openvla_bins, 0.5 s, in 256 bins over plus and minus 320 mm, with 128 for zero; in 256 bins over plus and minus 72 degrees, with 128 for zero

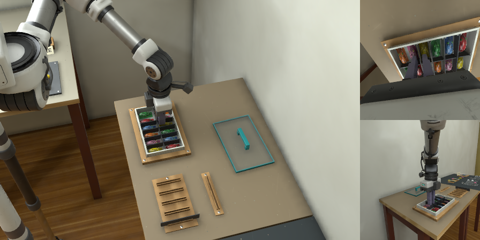R -60 -6 1377, 0 65 76, 26 74 -63, 14. Base. Camera 1071, 0 -65 -76

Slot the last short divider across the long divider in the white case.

129 122 114 128 128 128 32 128 128 128
